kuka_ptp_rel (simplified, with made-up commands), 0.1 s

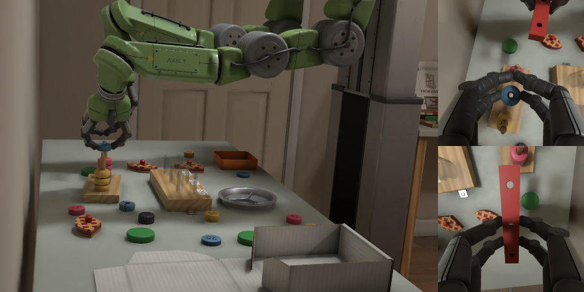R joints -7 0 72 34 48 -133 66, 554 -139 149, 0 -1 -100, 98 -17 0, 18, tips 18 -17 146, 18 17 146, -18 17 145, -18 -17 146. L joints -2 15 52 26 73 -109 40, 605 24 127, 2 -62 -79, -100 -3 0, 0, tips 18 10 142, 18 -4 140, -18 -21 146, -18 21 146. Torso joints 709. Base. Camera 778 1387 418, -31 -93 -21, -95 30 7

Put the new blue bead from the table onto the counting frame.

R: GRIP(3.0)
L: PTP_REL {A1 -0.01, A2 0.06, A3 -0.22, A4 0.00, A5 -0.10, A6 0.20, A7 -0.19}
